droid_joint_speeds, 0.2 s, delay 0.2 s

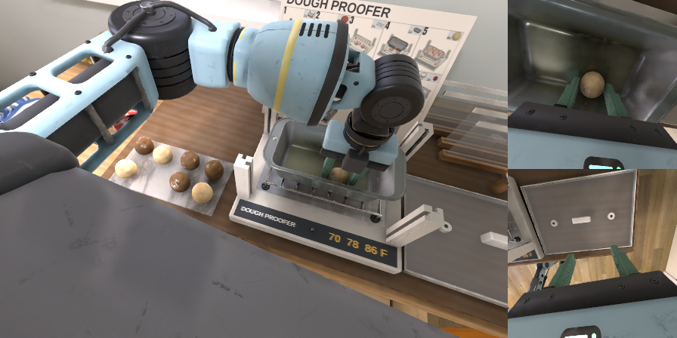R joints 108 77 -68 114 93 -100 26, 433 -412 214, 10 2 -100, 18 -98 0, 66. L joints 113 7 -94 89 89 -86 86, 468 -32 98, 0 0 -100, 9 -100 0, 46. Torso joints 427. Base. Head 24 57. Camera 167 28 503, 50 22 -84, 40 -91 0

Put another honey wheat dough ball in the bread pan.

[0.01, -0.01, 0.00, 0.00, 0.00, -0.01, 0.01, 0.40, 0.29, 0.29, 0.22, 0.32, 0.28, -0.26, 0.04, 0.58, -0.002, 0.000, 0.000, 0.00, 0.00, 0.00]
